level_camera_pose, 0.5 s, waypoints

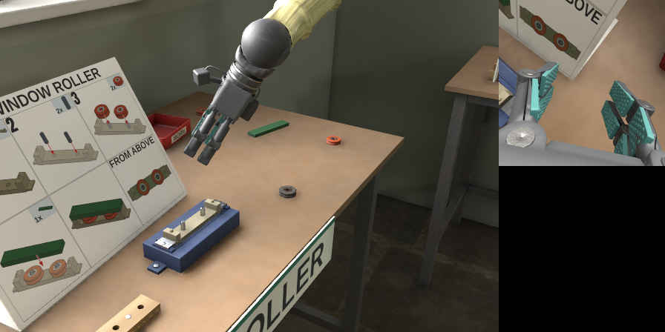R -88 413 909, -52 86 4, 8 0 100, 70. Camera 523, 0 45 89, 100 -1 0
R478603477448586504508500600070

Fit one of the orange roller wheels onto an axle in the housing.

R476606525451586515529500596070
